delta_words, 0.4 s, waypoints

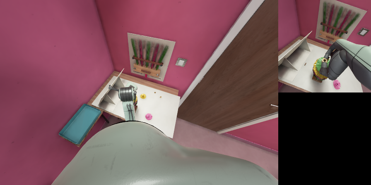R -99 602 413, -31 94 13, 42 1 91, 6, tips 22 37 128, 24 71 131, 8 53 76, -14 52 68. Base. Head -14 55. Camera 972, 0 82 57, 100 0 0

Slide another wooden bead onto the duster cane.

R right 24 up 6 away 21 tipaway 1 ccw 6 close 6t500506498i501493496m500501500r500500500 B500500500 E500500
